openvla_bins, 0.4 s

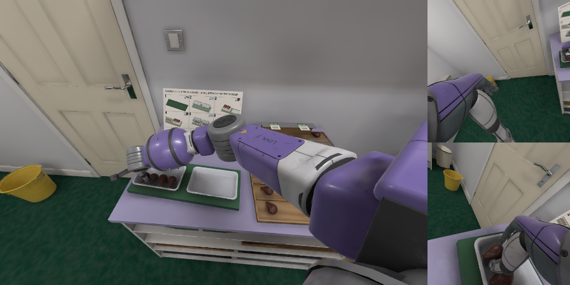R -299 142 639, 0 74 67, -55 -56 62, 21, tips 15 22 124, 15 71 126, 6 45 63, -10 43 56. L -546 212 33, 0 74 68, 57 56 -61, 96, tips 15 12 123, 21 -106 124, 4 -106 125, -13 -107 122. Base. Head -34 42. Camera 1359, 0 -74 -68

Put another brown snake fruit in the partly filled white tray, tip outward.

128 128 128 128 128 128 64 128 127 128 128 129 128 128 128 128 128 128 128 128 128 128 128 128 128 255 128 128 128 128 128 128 128 128 128 128 128 128 128 128 128 128 128
